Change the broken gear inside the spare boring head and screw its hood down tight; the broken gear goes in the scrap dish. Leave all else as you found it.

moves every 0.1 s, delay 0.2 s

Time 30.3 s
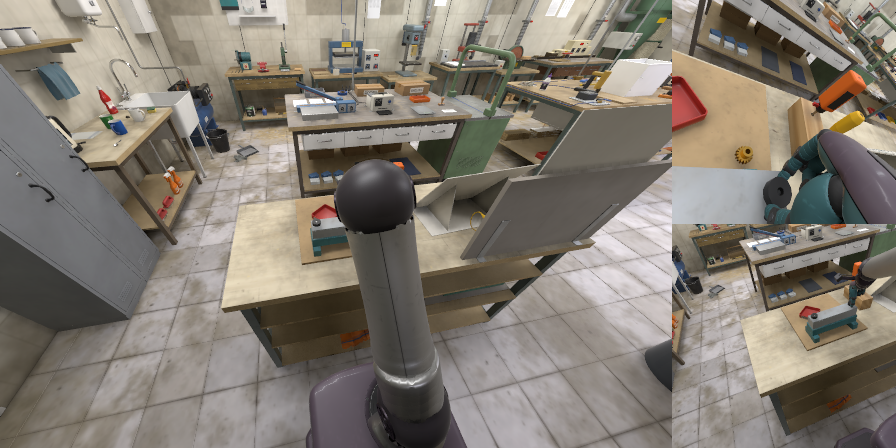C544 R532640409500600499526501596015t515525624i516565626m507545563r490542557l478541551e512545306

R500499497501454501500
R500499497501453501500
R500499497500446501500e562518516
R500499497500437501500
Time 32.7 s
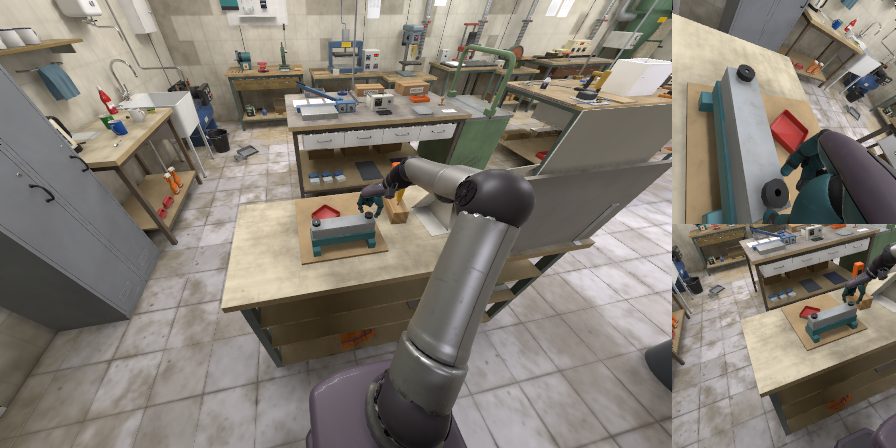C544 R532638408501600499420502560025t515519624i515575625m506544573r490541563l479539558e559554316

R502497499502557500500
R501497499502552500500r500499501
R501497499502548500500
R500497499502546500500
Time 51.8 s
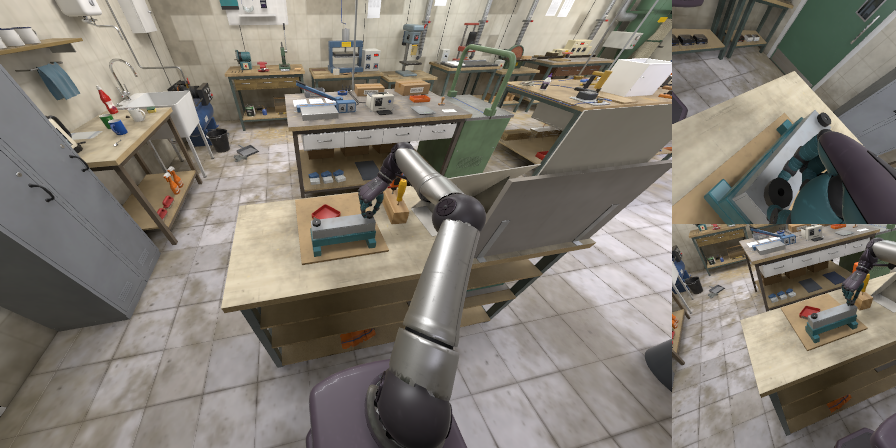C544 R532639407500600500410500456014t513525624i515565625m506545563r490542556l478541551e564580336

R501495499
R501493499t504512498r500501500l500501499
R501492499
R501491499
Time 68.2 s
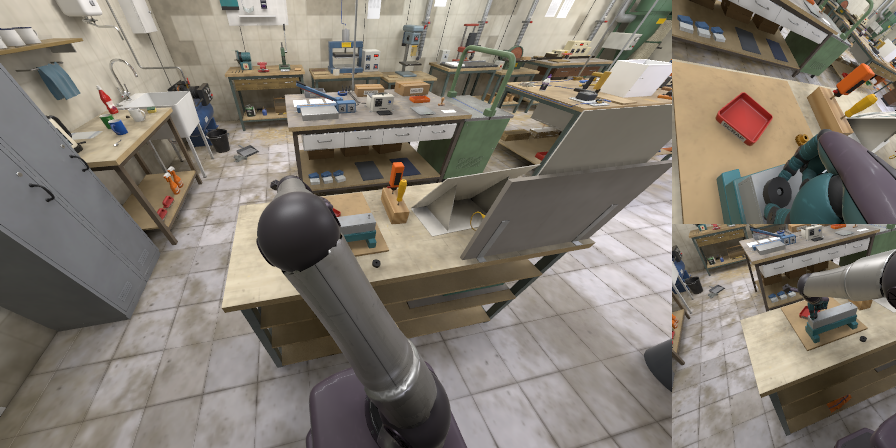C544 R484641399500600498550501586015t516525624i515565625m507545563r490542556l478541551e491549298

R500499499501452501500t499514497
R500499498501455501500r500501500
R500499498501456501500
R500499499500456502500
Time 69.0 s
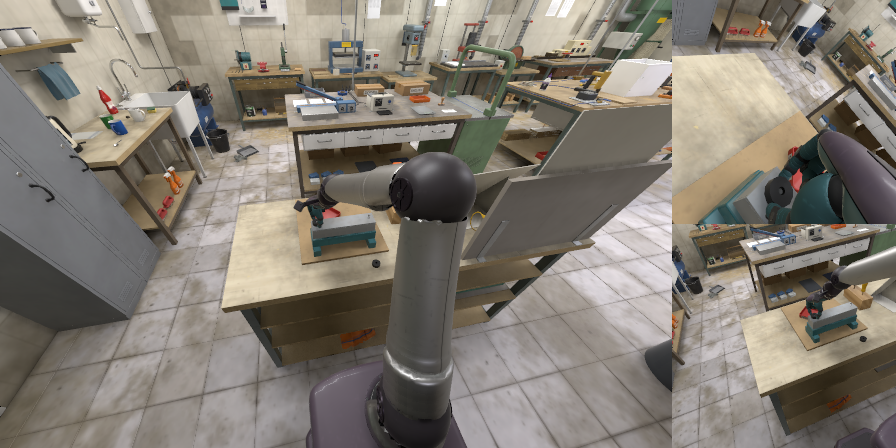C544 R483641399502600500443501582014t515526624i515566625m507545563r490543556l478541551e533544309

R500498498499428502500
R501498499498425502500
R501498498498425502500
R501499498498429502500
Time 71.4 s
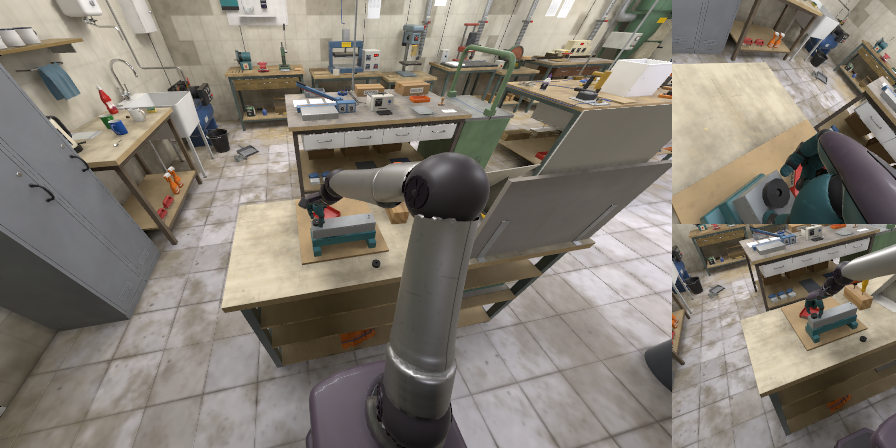C544 R483639399500600499445501584025t515519625i515574625m506544574r490540565l478539558e533543308

R501497500501547500500
R501497500502551499500
R501497500502556499500
R501498500501563498500
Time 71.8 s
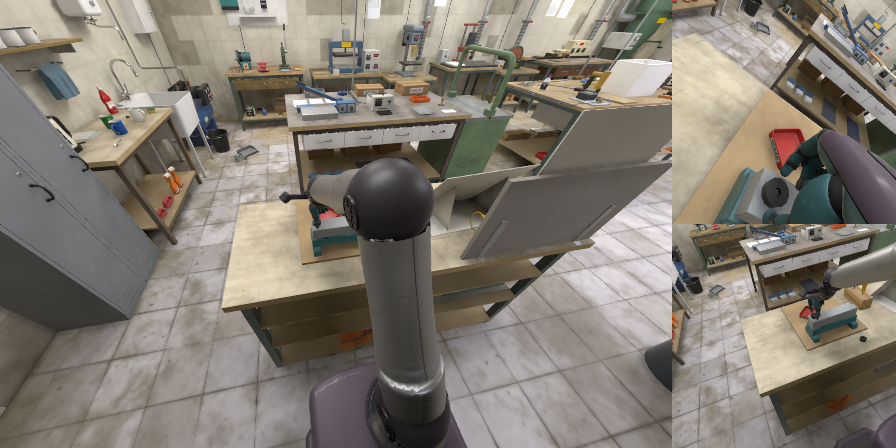C544 R483638399499600498492502600025t515519625i515574625m506544574r490540566l478539559e513542300

R502498501501569498500
R501500500501573498500
R501501499501575498500
R500503498500576499500
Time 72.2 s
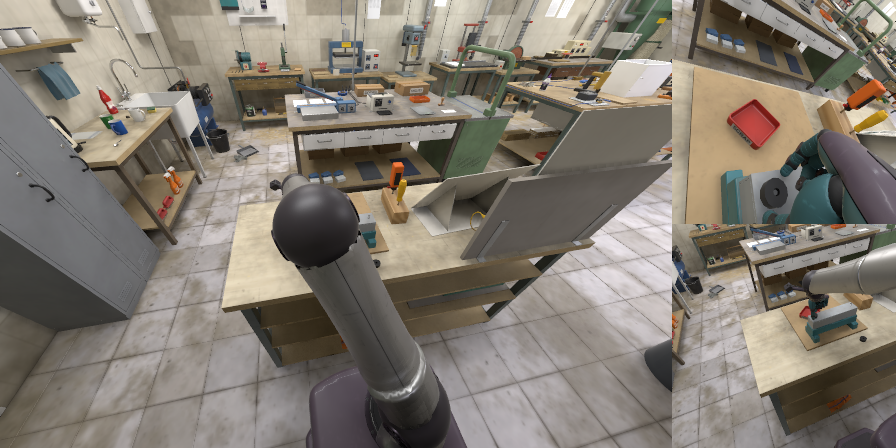C544 R484638399499600499555502583025t515519625i515574625m506544574r490540566l478539559e492549297

R500504497500574499500
R500505497499563499500
R500505497499550499500t500506500i500495500
R500503497499533500500
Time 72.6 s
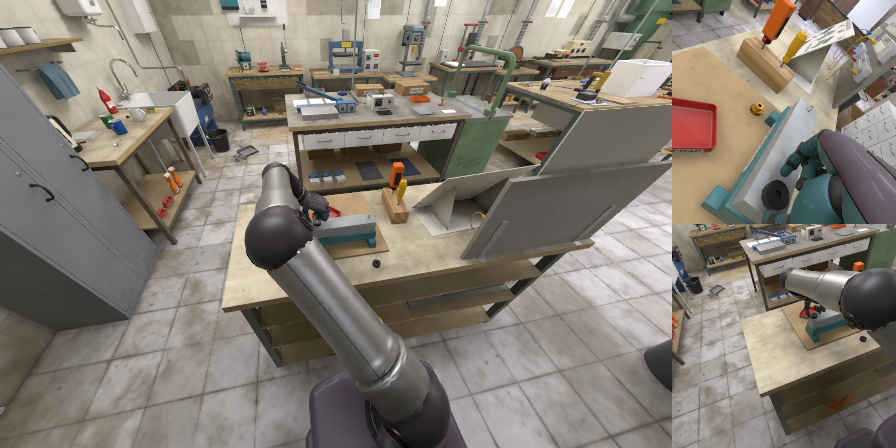C544 R484639399499600501599501515025t515519625i515574625m506544574r490540566l478539559e479565309

R501501497499521500500t500506500i500495500
R501500498t500505500i500494500
Rt500501500i500494500
Ri500494500
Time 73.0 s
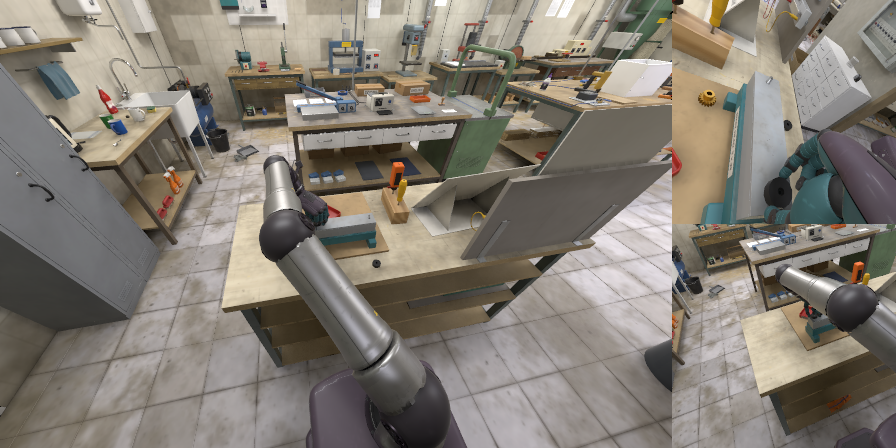C544 R484640399500600501595500469018t515523625i515570626m506544574r490540566l478539559e479576319

Rt500506499i500496499
Rt501512497i501492497m500500498r500500498l501500499
Rt501518496i502487496m500500497r500500497l501500497
R501500499500499500500i502486496
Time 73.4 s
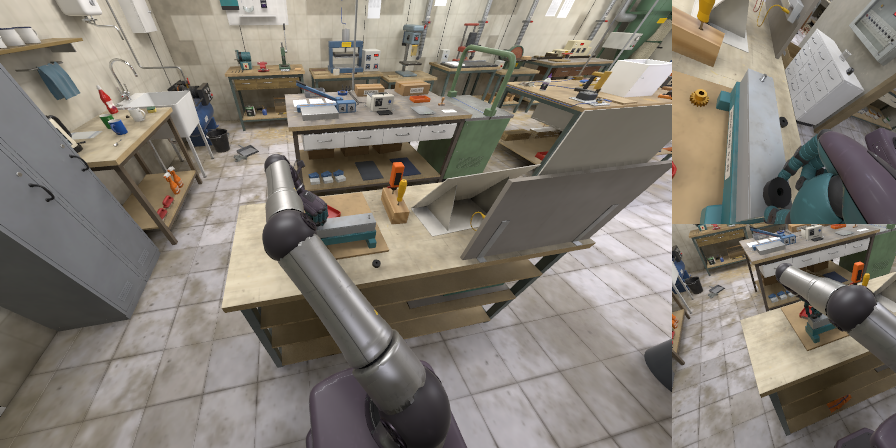C544 R484640399500600500594500465017t515523625i515567626m506544574r490540566l478539559e479577321

R502499499500496500500t501516496m500500497r500500497
R502499499500489500500m500500497r500500497l501500498
R502499499500480500500m500500497l501501498
R502499500500465500500m500500497r500500497l500501498
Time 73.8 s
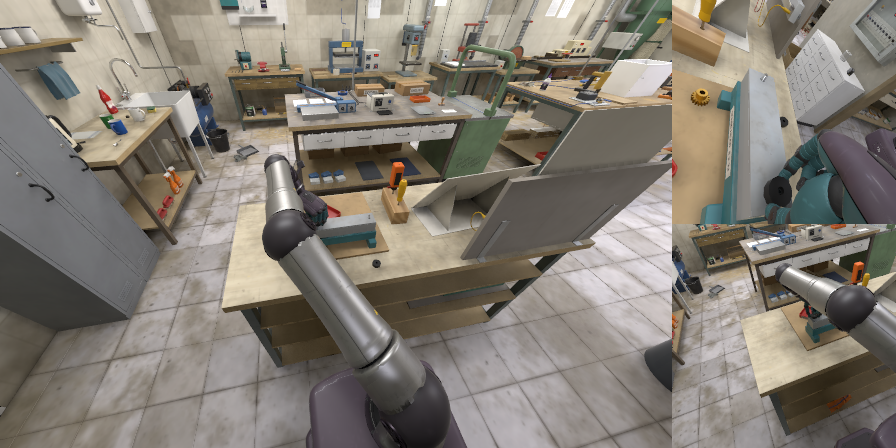C544 R484641399500600500594500467014t515526625i515566625m506544571r490540562l479539556e479577320

R502499500500449500500m500500497l500500498
R501499500501435500500m500500497r500501497l500500498
R501499500501428500500
R501499500501425500500m500500497l500501498
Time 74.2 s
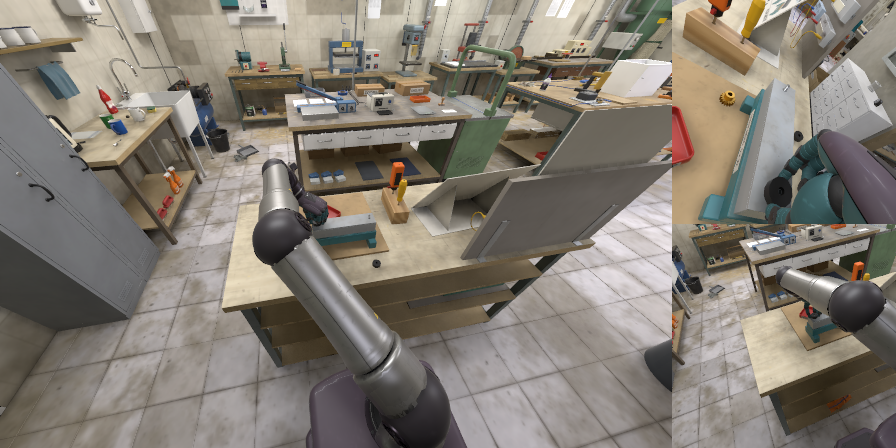C544 R484641399500600500600500499014t514526625i515566625m506544567r490540559l479540554e478570313

R501499500501425500500r499501499
R500499499501427500500
R500499499501433500500
R500500499501438500500m500501499r500501499l500501499
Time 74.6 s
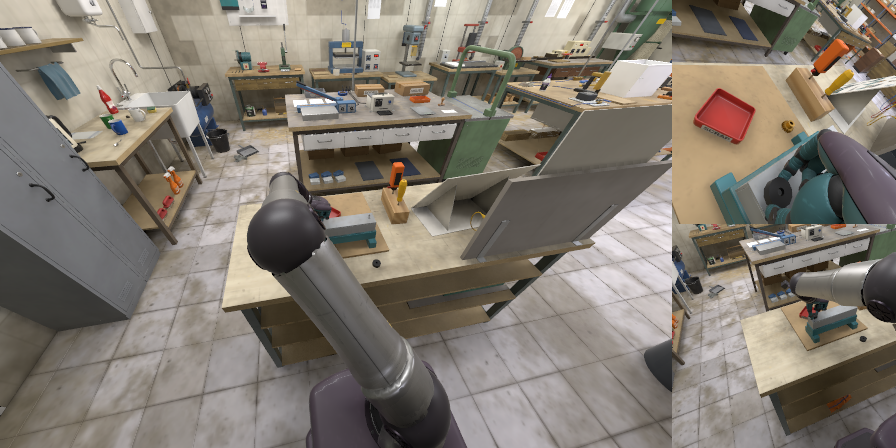C544 R484641400499600499570501572015t515525625i515566625m506544564r490541557l479541552e487553299

R500499499502445501500
R500499499502451501500
R500499499501456501500
R500499499500457501500
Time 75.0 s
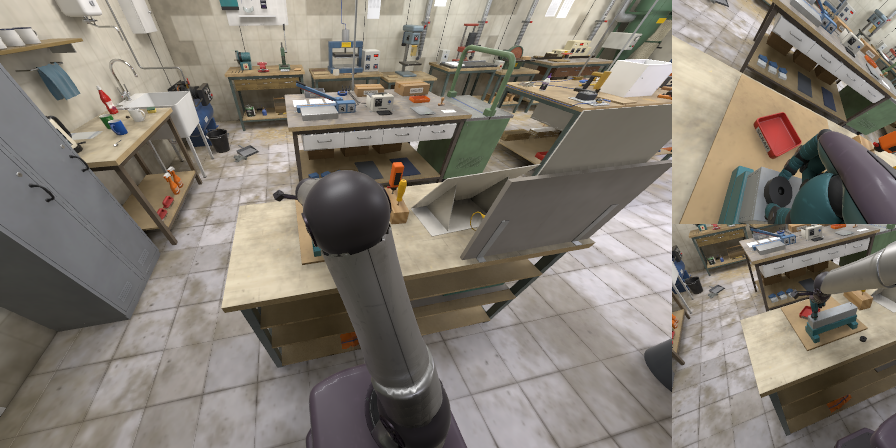C544 R483641399501600499505501600015t515526624i515566625m506545563r490542556l478542551e506543299

R500499499500457501500
R500499499500456502500
R500499499500453502500e572526536
R500499499499445502500
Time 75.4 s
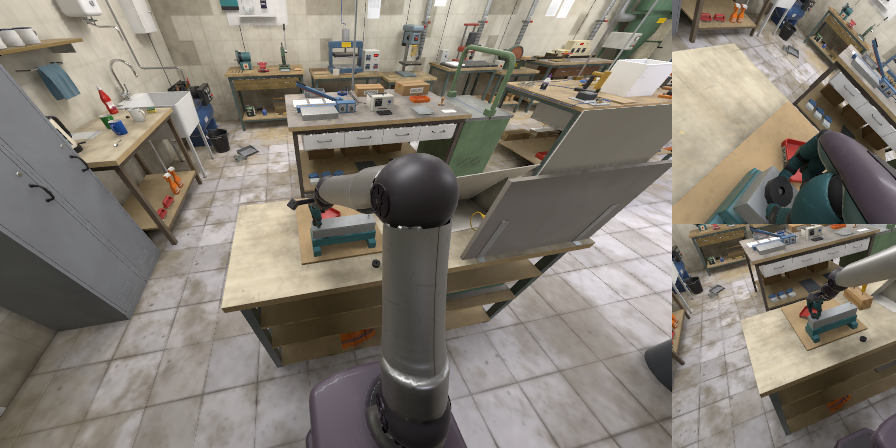C544 R483641399502600500457501590015t514526624i515567625m506545562r490542556l478542551e526542306

R500498499499436502500
R501498499499429502500
R501498499499426503500
R501498499498425502500
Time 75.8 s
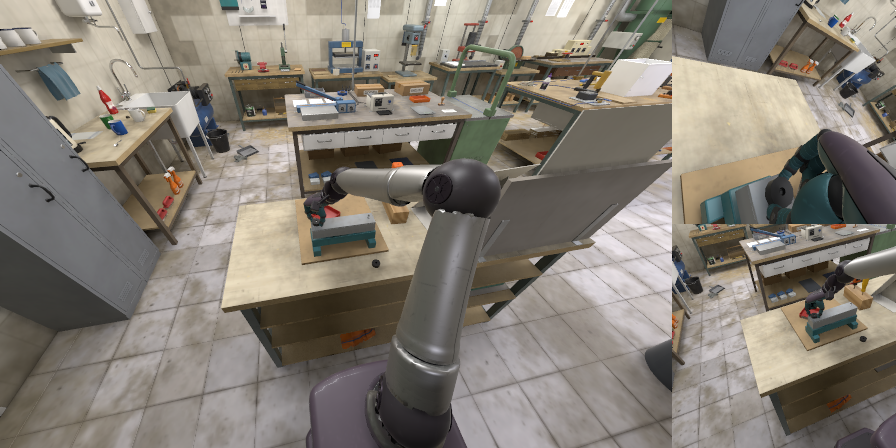C544 R482641399502600501414502551015t513526624i515566625m506545562r490542556l478542551e548552318

R501499499498427502500
R501499498498437501500
R501499498498450501500
R501499498498466500500
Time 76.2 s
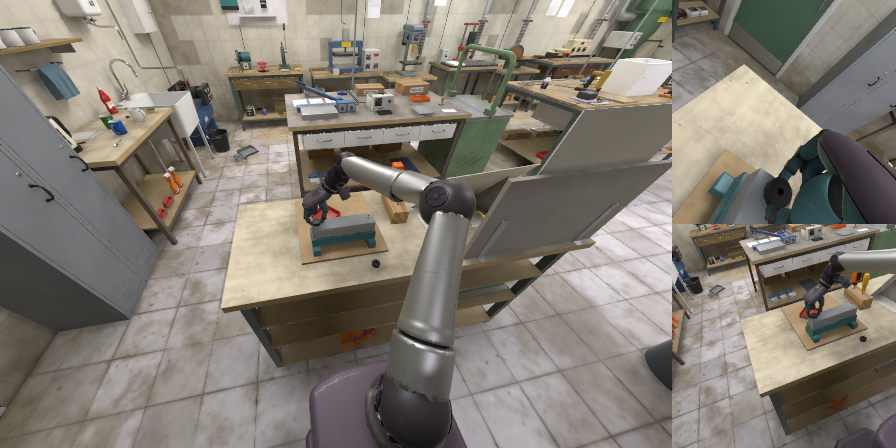C544 R482640399501600502404501471015t515525625i515566625m506545562r490542556l478542551e552572335

R501499498498480500500t501512497i502490497
R501499498499492500500t500504499i500497499
R501499498499502500500t500499500i500501500
R501497499499514500500t500497500i500503500
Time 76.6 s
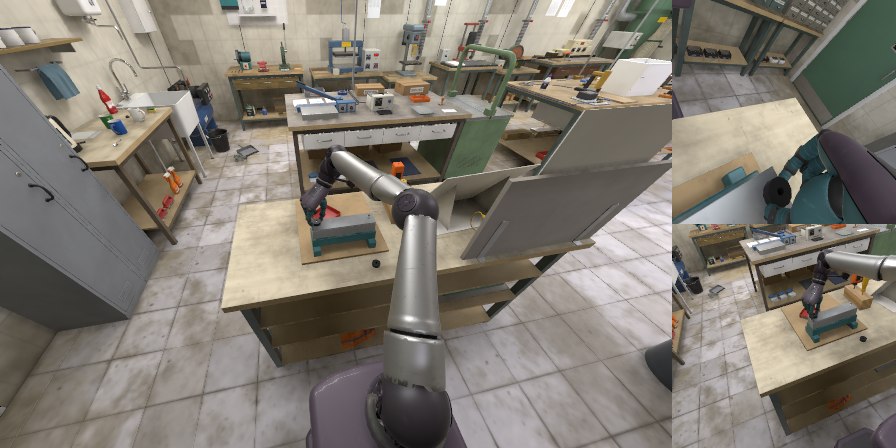C544 R483640398500600501427500431015t516525625i515566625m506545562r490542556l478542551e543582343

R501496499499527500500t500496500i500505500
R502495499499544500500t500495499i500507500m500499505r500500503l500498504
R502494499500559500500m500498507r500499504l500499503
R502494499500569500500t500499500m500498508r500498507l501498506
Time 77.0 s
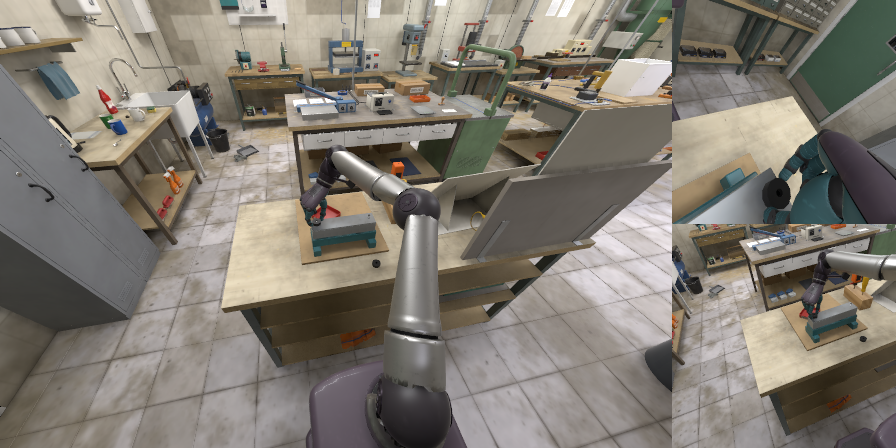C544 R482640398500600500421500439020t515522625i515569625m506545562r490542556l478542551e545580342

R501495500500574501500m500500506r500499504l501499503
R502496500500576501500m500501505r500500504l500500502
R502497500501575501500r500500502l500500502
R502497500501568501500r500500502l501499502
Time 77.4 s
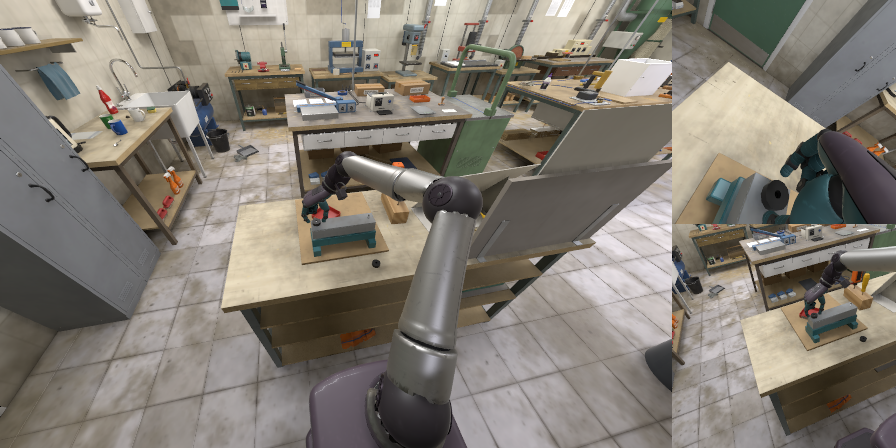C544 R482638399501600500400501504025t515519624i515574625m506543571r490541562l479539556e554564328

R502497500502559501500r500500502l501499503
R502496500502552501500r500500502
R502496500501548501500r500499501
R501495500501546500500
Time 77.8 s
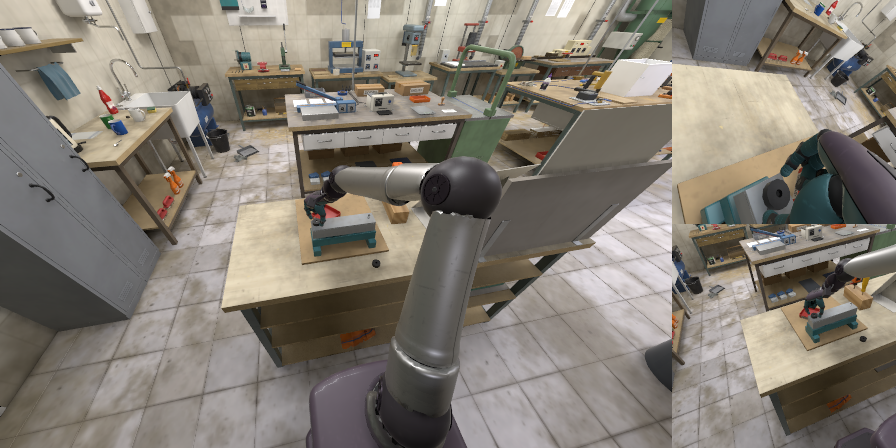C544 R483638399501600499431502572025t515519625i515574625m507544574r490541565l479539558e541546312

R501495500501546500500
R501496500501548499500
R501497500501552499500
R501497501502557499500
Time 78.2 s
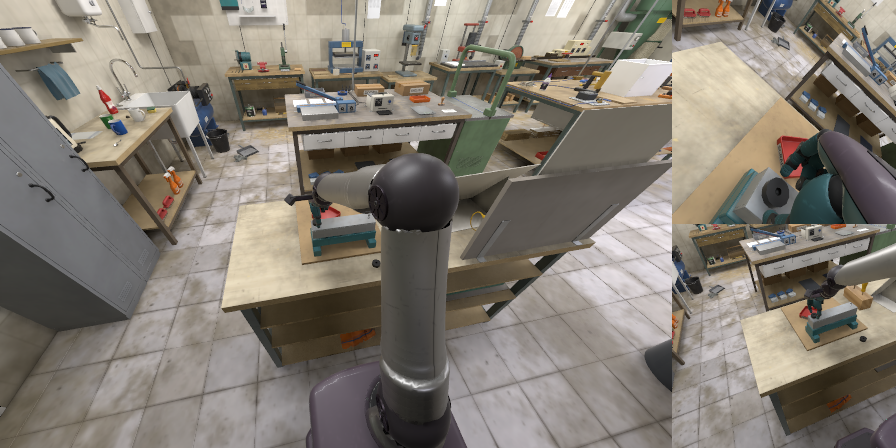C544 R483638399500600498476502597025t515519625i515574625m507544574r490540566l479539560e520541302

R502498501502563499500
R502498501501569498500
R501500500501574498500e444541520
R500501499500576498500
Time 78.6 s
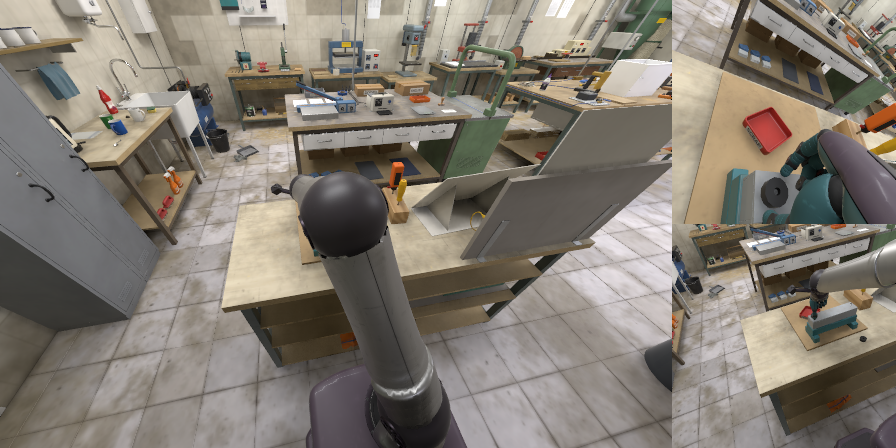C544 R483638399499600499536502593025t515519625i515574625m507544574r490540566l479539560e500545298

R500503498500576499500
R500504497500574499500
R500505497499564499500
R500505497499552499500t500505500i500496500
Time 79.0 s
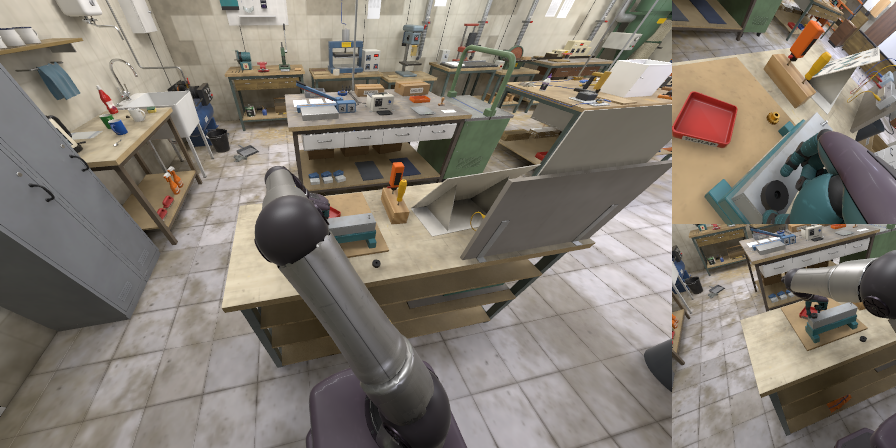C544 R484639400499600500593501537025t515519625i515574625m507544574r490540566l479539560e484559306

R500503497499535499500
R500501497499522500500t500505500i500496500
R500500497499511500500t500505500i500496500
Rt500504500i500496500
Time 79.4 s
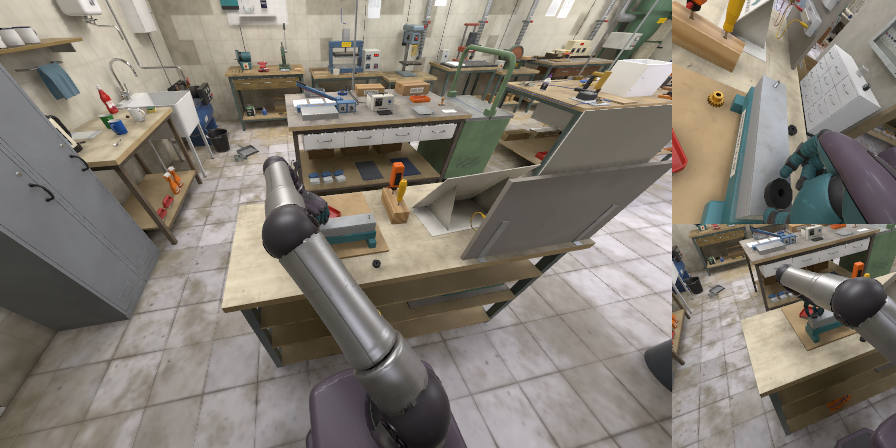C544 R484640399500600501597500475020t515522625i515572625m507544574r490540566l479539560e481573319

Rt499500500i500496500
Rt500499500i500496500
Rt500503499i500499500
Rt501510498i501494499m500500499r500500499l500501499
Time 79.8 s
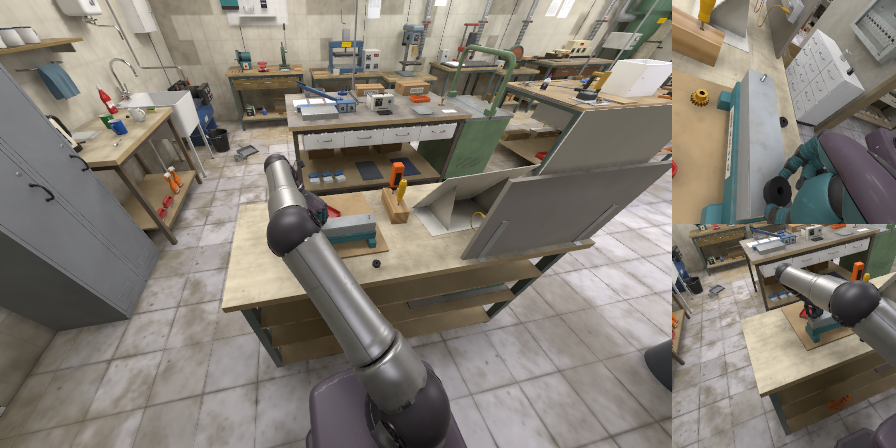C544 R484640399500600500594500466016t515525625i515568625m507544574r490540566l479539560e482576321

Rt501516496i502489497m500500497r500500497l500500497
R502499499500497500500t501516496i502487496l501500497
R502499499500490500500t501516496i502487496m500500497r500500497l501500497
R502499500500480500500m500500497r500500497l501501497
R502499500500466501500m500500497
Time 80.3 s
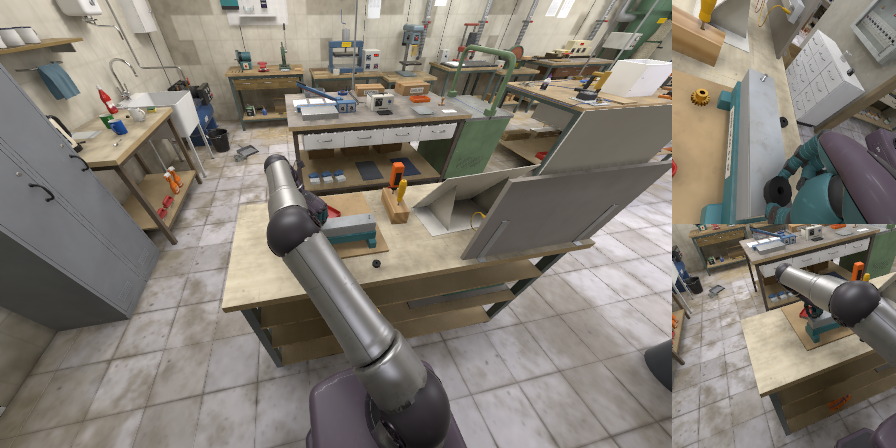C544 R484641398500600500594500467013t515526624i516566625m507544571r490540563l479539557e482576321

R502499500500450500500m500500497r500500497l500500498
R502498500501437500500m500500497r500500497l500500498
R501499500501429500500
R501499500501426500500t502516496i501488497m500500497r500501498l500501498
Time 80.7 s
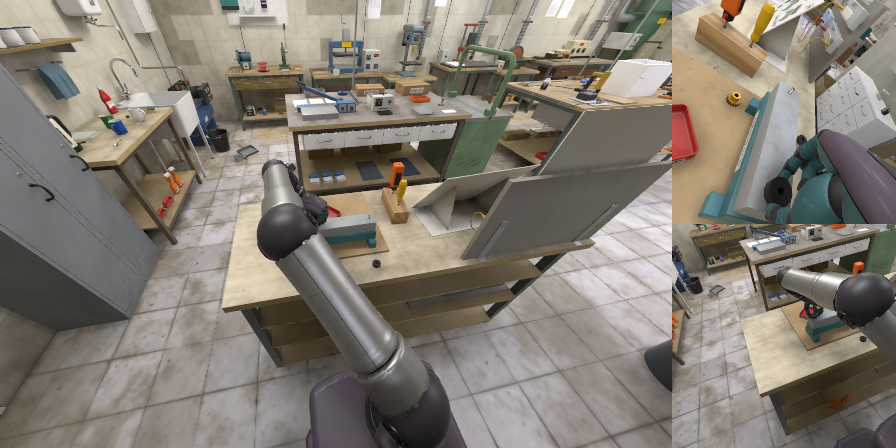C544 R484641399499600500600501506013t515526624i516566625m507544568r490540560l479540554e481568314

R500499500501425500500
R500499500501426500500
R500499499501431500500m500501498r499501499l500501499
R500499499501436500500
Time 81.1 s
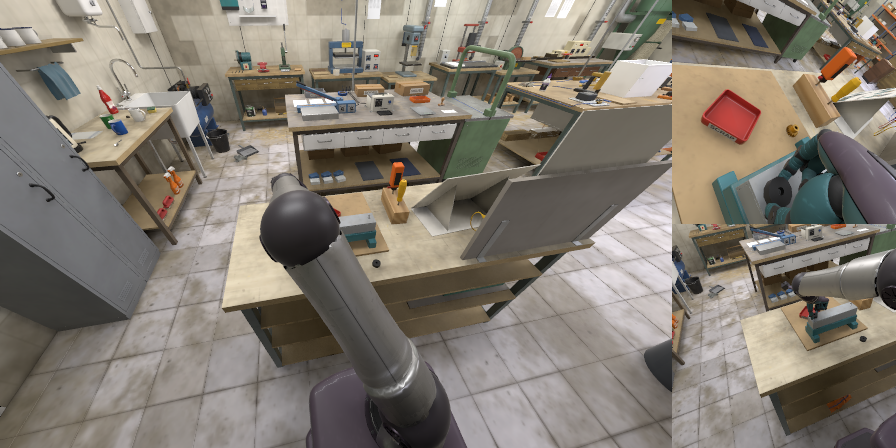C544 R484641399500600499564501577014t516526624i515566625m507544564r491541558l479541552e489552301

R500499499502443501500
R500499499501449501500i502487496r500501499
R500499500501454501500
R500499500501456501500
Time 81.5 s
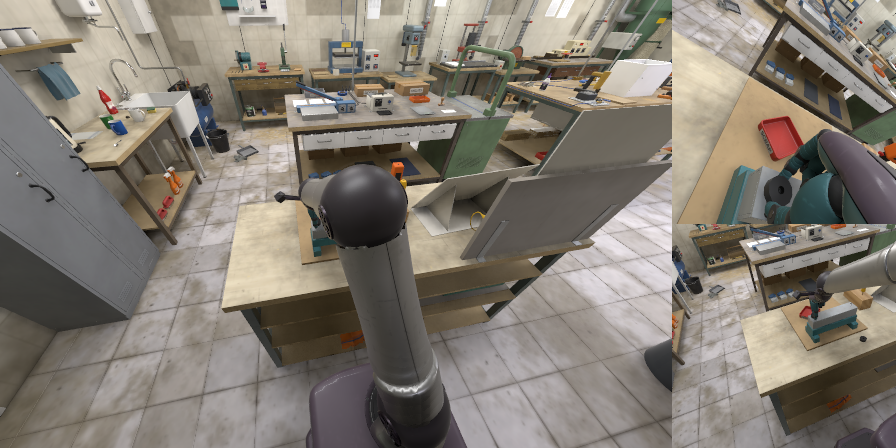C544 R483641399501600499498501600013t516527624i515567625m507545563r490541557l478541551e508543300

R500499500500456502500
R500499499500454502500
R500499499499451502500e576531539
R499499499499442502500
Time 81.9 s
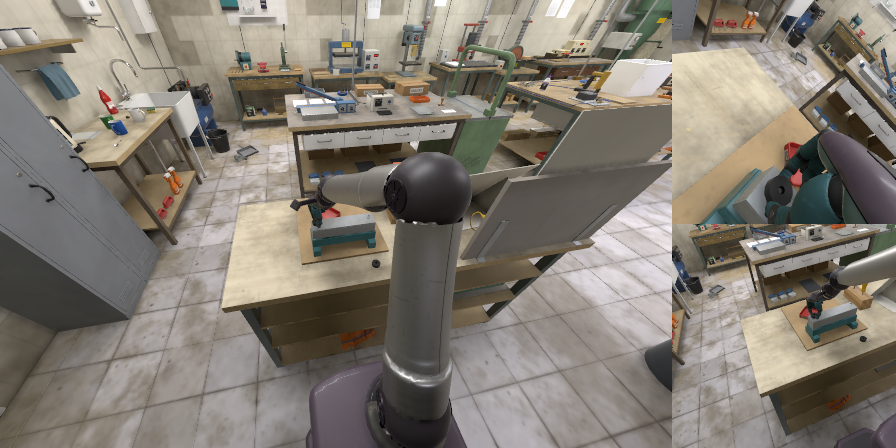C544 R483641399502600500450501587013t516528624i515567625m507545563r490542556l478541551e529543307

R499498499499434502500
R500498499499428503500
R500498499499426503500
R501498498498425503500
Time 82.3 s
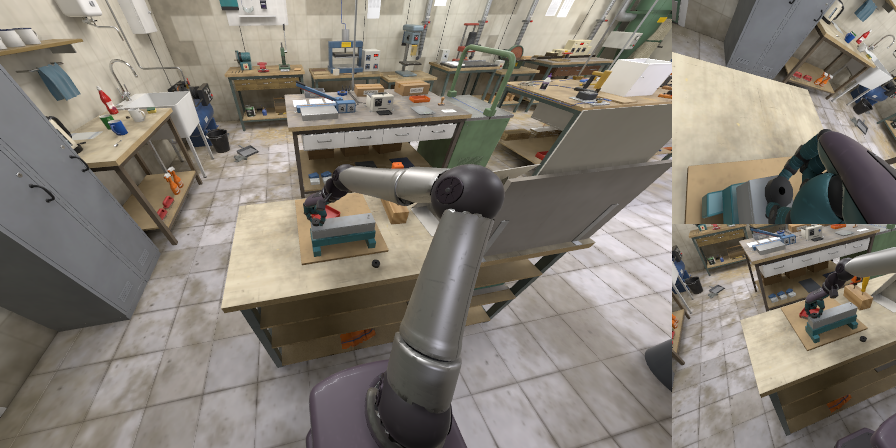C544 R482641399503600501408502538014t515527624i515566625m507545563r490542556l478541551e551554320

R501498498498428502500
R501499498498439501500
R501499497498453501500
R501499497498469500500t499515496r500501499
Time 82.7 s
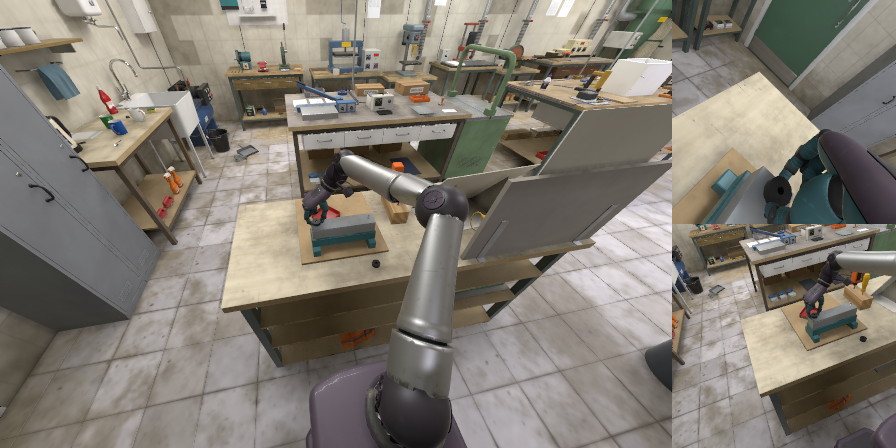C544 R483640399500600502409501459014t516527624i515566625m507545563r490542556l478541551e554575336

R501499497498482500500t499510498i501492498r500501500
R501499498498494500500t500502500i500498500r499500500
R501498498499505500500t501499500i500502500r500499500
R501497498499517500500t501497500i500504500
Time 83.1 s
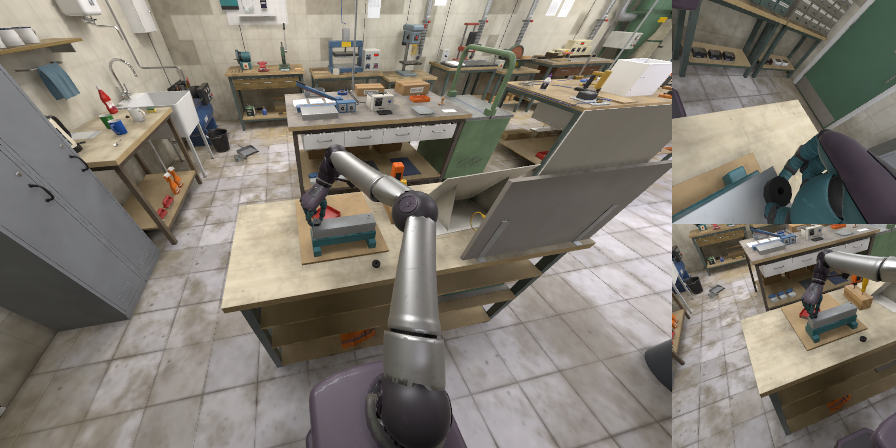C544 R483640398500600501429501430014t516526625i515566625m507545563r490543556l478541551e544583343

R501496499499530500500t500494499i500507500m500500501r500500501l500500501
R501495499499547500500t500494499m500499505r500499504l500499503
R501494500500562500500t499496499m500499506
R502494499500571501500t499499500m500500506r500499507l501498505
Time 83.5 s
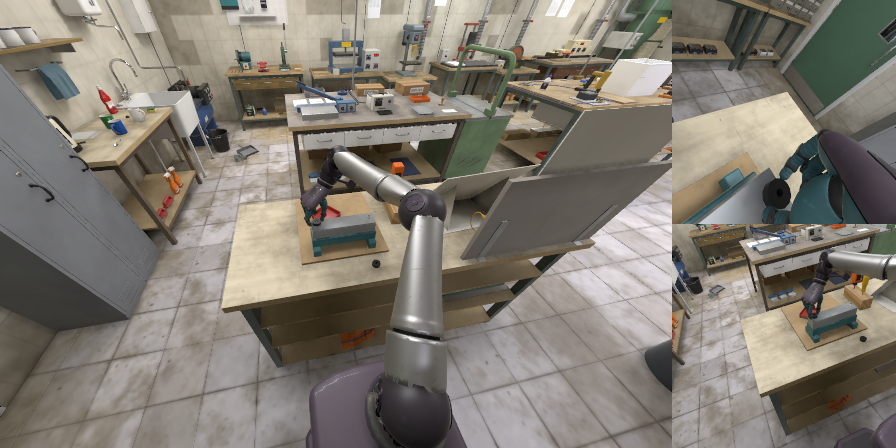C544 R482640398500600500416500446022t516521624i515571625m507545563r490542557l478541551e547581342

R502494499500575501500i500501500m499500506l500500503
R502496499500576501500m499499505l500500503
R502497500500574501500m500499504r500500502l500500502
R502497500501566501500m500500502r500500502
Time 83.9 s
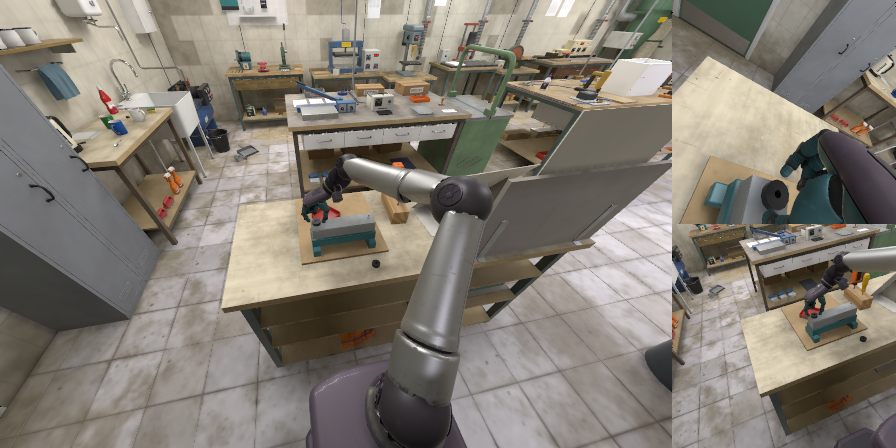C544 R482638399501600500402501519025t515519624i515574625m506544571r490540564l478540556e556564328

R502497501502558501500
R502496501502552501500l501500501
R501495500502549501500
R501495500501548501500
